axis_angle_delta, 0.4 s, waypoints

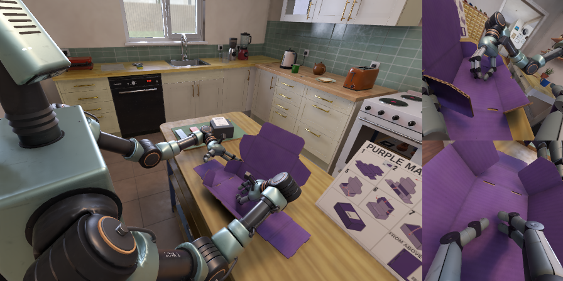R 561 -42 871, -4 71 -70, 92 30 26, 14, tips 0 -15 144, 12 17 147, -12 16 146. L 573 69 935, -21 -97 -12, -90 15 42, 126, tips 0 101 126, 12 -105 126, -12 -104 128. Base. Camera 113 -441 1473, 50 69 -52, 82 -58 3

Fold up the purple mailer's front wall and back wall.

right position: -0.2 -0.1 -1.7; rotation: -0.73 0.65 -0.22 1.0; gripper: 3.5; thumb: 0.0 -2.2 0.5; index: 0.0 0.0 0.0; middle: 0.0 -0.3 0.0
left position: -1.5 0.5 -2.2; rotation: 0.07 -0.90 -0.43 16.4; thumb: 0.0 0.0 0.0; index: 0.0 0.4 0.3; middle: 0.0 -0.1 -0.5
base: 0.0 0.0 0.0
